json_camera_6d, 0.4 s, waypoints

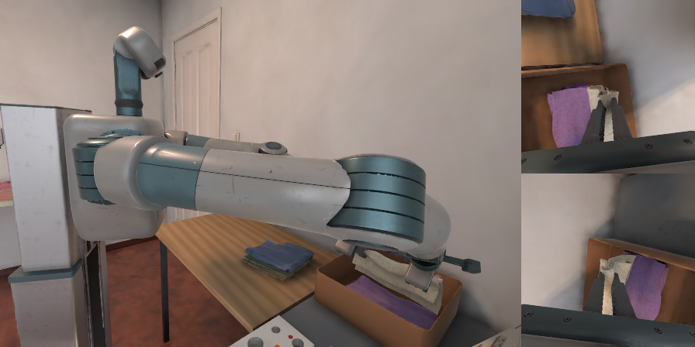R 467 293 711, 47 57 68, -54 79 -28, 14. L 346 262 850, 50 57 65, 55 -79 28, 13. Base. Camera 564, 4 -98 -19
{"right": {"position": [0.467, 0.293, 0.711], "rotation": [0.693, 0.235, -0.682, -0.545, 0.790, -0.281], "gripper": 0.014}, "left": {"position": [0.346, 0.262, 0.850], "rotation": [-0.674, -0.218, 0.706, 0.546, -0.791, 0.277], "gripper": 0.013}, "base": [0.000, 0.000, 0.000]}

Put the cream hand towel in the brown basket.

{"right": {"position": [0.514, 0.344, 0.761], "rotation": [0.694, 0.231, -0.681, -0.544, 0.789, -0.286], "gripper": 0.010}, "left": {"position": [0.393, 0.312, 0.900], "rotation": [-0.675, -0.213, 0.706, 0.545, -0.789, 0.283], "gripper": 0.009}, "base": [0.000, 0.000, 0.000]}
